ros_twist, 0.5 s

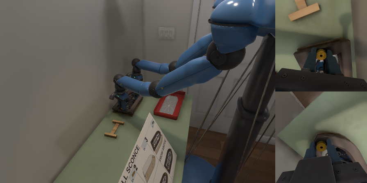R 631 -296 59, 0 0 -100, -91 40 0, 31. L 624 -2 60, 0 0 -100, 91 -41 0, 27. Base. Camera 137 811 766, 35 -78 -53, -92 -38 -4

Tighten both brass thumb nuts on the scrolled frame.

right_twist: {linear: {x: -0.001, y: 0.000, z: 0.000}, angular: {x: 0.00, y: 0.00, z: -0.08}}
right_gripper: {position: 0.031}
left_twist: {linear: {x: 0.000, y: 0.000, z: 0.000}, angular: {x: 0.00, y: 0.00, z: -0.08}}
left_gripper: {position: 0.031}
cmd_vel: {linear: {x: 0.000, y: 0.000}, angular: {z: 0.000}}
